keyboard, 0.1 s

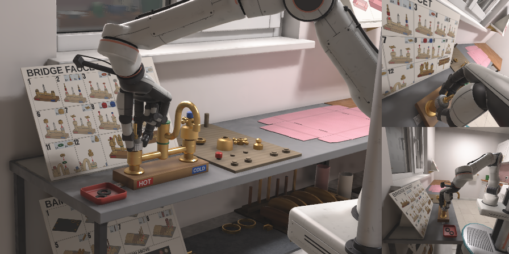R -117 448 1513, -1 100 0, 38 1 92, 29, tips 21 40 176, 34 91 178, 8 89 177, -14 61 79, -31 60 72. Base. Camera 559, 1 26 97, 100 -4 0

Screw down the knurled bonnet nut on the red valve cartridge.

> x15
